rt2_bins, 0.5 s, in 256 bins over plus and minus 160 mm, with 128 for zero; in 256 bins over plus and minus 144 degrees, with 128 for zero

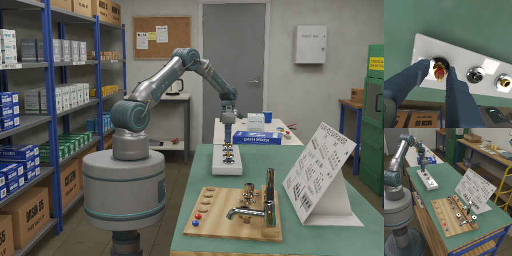R 451 478 83, 0 -18 -98, 1 -98 18, 39. Base. Camera 395 -1672 528, -6 98 -17, 100 6 0

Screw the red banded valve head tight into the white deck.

0 130 134 127 128 128 136 254 128 128 128
